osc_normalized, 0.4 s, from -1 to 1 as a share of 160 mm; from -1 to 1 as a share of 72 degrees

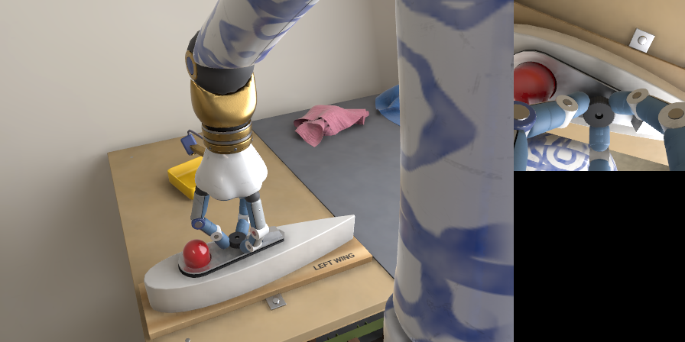R 393 42 926, 0 0 -100, -16 -99 0, 19, tips 0 -18 146, 15 9 146, -15 9 146. Base. Camera -39 167 1306, 80 -30 -52, -38 -92 -5

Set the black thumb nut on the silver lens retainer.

[-0.001, 0.000, 0.000, 0.000, 0.002, -0.628, 0.93, 0.000, 0.000, 0.000, 0.000, 0.000, 0.000, 0.000, 0.000, 0.000, 0.000, 0.000, 0.000]
